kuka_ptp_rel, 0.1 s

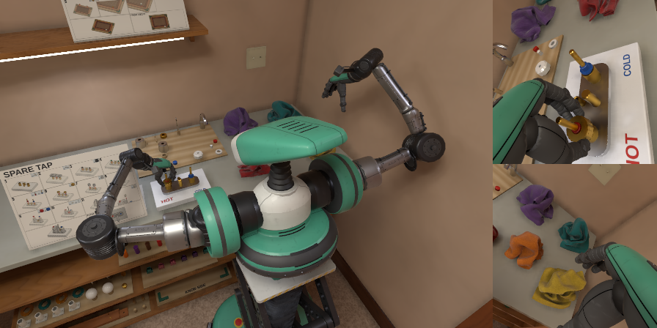R joints 52 108 10 113 113 -97 25, 331 -371 388, 0 0 -100, 100 0 0, 96, tips 15 -12 123, 21 106 124, 4 106 125, -13 107 122, -28 104 102. L joints 98 81 -87 107 113 -62 -39, 477 292 83, -1 0 -100, -50 86 0, 27, tips 15 -26 124, 25 -68 125, 6 -69 125, -10 -42 56, -22 -42 51. Torso joints 212. Base. Camera -438 318 920, 69 -29 -66, -39 -92 0

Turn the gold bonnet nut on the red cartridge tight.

R: PTP_REL {A1 -0.17, A2 0.09, A3 0.08, A4 -0.02, A5 0.04, A6 0.10, A7 0.00}
L: PTP_REL {A1 -0.01, A2 0.71, A3 -0.03, A4 1.28, A5 -2.03, A6 1.39, A7 4.06}
L: GRIP(14.7)
L: SET_thumb({thumb_x -0.6, thumb_y 7.6, thumb_z 2.0})
L: SET_index({index_x 0.8, index_y -4.1, index_z 1.0})
L: SET_middle({middle_x 0.2, middle_y -4.0, middle_z 1.0})
